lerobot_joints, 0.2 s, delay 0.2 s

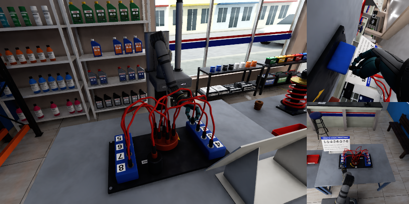R joints 30 51 22 113 -29 -51 -72, 602 -25 80, 81 -36 -45, 47 87 16, 7, tips 8 29 104, 22 46 104, 2 52 106. Torso joints 572. Base. Camera 1155 -344 531, -86 19 -48, 24 97 -5
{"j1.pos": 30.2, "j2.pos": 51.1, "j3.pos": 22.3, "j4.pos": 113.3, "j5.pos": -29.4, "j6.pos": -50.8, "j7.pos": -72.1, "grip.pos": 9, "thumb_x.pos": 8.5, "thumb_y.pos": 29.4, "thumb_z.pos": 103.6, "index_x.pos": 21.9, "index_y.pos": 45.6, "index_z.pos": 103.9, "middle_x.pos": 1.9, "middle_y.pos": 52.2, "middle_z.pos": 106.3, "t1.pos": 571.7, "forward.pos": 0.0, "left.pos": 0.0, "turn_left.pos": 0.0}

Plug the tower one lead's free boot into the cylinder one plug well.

{"j1.pos": 29.8, "j2.pos": 52.3, "j3.pos": 21.8, "j4.pos": 113.2, "j5.pos": -28.8, "j6.pos": -51.2, "j7.pos": -72.8, "grip.pos": 0, "thumb_x.pos": 16.9, "thumb_y.pos": 55.5, "thumb_z.pos": 91.8, "index_x.pos": 16.7, "index_y.pos": 32.2, "index_z.pos": 97.1, "middle_x.pos": 4.2, "middle_y.pos": 37.2, "middle_z.pos": 99.1, "t1.pos": 571.1, "forward.pos": 0.0, "left.pos": 0.1, "turn_left.pos": 0.0}
